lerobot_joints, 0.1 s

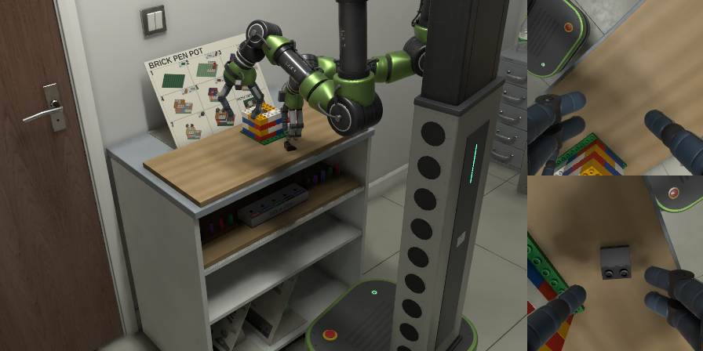R joints -50 -3 97 -40 -81 -96, 395 40 83, 8 9 -99, -86 51 -3, 48, tips 0 -33 146, 12 33 147, -12 32 147. L joints -9 -13 128 -26 -84 -141, 416 219 206, 0 0 -100, 82 57 0, 49, tips 0 34 145, 12 -32 146, -12 -32 146. Torso joints 772. Base. Camera -683 1331 930, 58 -63 -51, -75 -66 -3
{"right_j1.pos": -49.7, "right_j2.pos": -3.1, "right_j3.pos": 96.9, "right_j4.pos": -40.2, "right_j5.pos": -81.0, "right_j6.pos": -95.6, "right_grip.pos": 38, "right_thumb_x.pos": 0.0, "right_thumb_y.pos": -33.2, "right_thumb_z.pos": 145.7, "right_index_x.pos": 11.5, "right_index_y.pos": 32.6, "right_index_z.pos": 146.9, "right_middle_x.pos": -11.5, "right_middle_y.pos": 31.9, "right_middle_z.pos": 146.5, "left_j1.pos": -8.6, "left_j2.pos": -12.8, "left_j3.pos": 127.7, "left_j4.pos": -26.3, "left_j5.pos": -84.3, "left_j6.pos": -140.9, "left_grip.pos": 39, "left_thumb_x.pos": 0.0, "left_thumb_y.pos": 33.5, "left_thumb_z.pos": 145.3, "left_index_x.pos": 11.5, "left_index_y.pos": -32.4, "left_index_z.pos": 146.1, "left_middle_x.pos": -11.5, "left_middle_y.pos": -32.2, "left_middle_z.pos": 146.3, "t1.pos": 771.7, "forward.pos": 0.0, "left.pos": 0.0, "turn_left.pos": 0.0}

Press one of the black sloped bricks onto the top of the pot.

{"right_j1.pos": -49.8, "right_j2.pos": -2.8, "right_j3.pos": 90.5, "right_j4.pos": -41.1, "right_j5.pos": -76.3, "right_j6.pos": -91.4, "right_grip.pos": 32, "right_thumb_x.pos": 0.0, "right_thumb_y.pos": -28.2, "right_thumb_z.pos": 145.6, "right_index_x.pos": 11.5, "right_index_y.pos": 27.6, "right_index_z.pos": 146.9, "right_middle_x.pos": -11.5, "right_middle_y.pos": 26.9, "right_middle_z.pos": 146.5, "left_j1.pos": -8.6, "left_j2.pos": -12.9, "left_j3.pos": 127.8, "left_j4.pos": -26.3, "left_j5.pos": -84.2, "left_j6.pos": -140.9, "left_grip.pos": 39, "left_thumb_x.pos": 0.0, "left_thumb_y.pos": 32.8, "left_thumb_z.pos": 144.8, "left_index_x.pos": 11.5, "left_index_y.pos": -32.5, "left_index_z.pos": 146.1, "left_middle_x.pos": -11.5, "left_middle_y.pos": -32.4, "left_middle_z.pos": 146.3, "t1.pos": 771.7, "forward.pos": 0.0, "left.pos": 0.0, "turn_left.pos": 0.0}
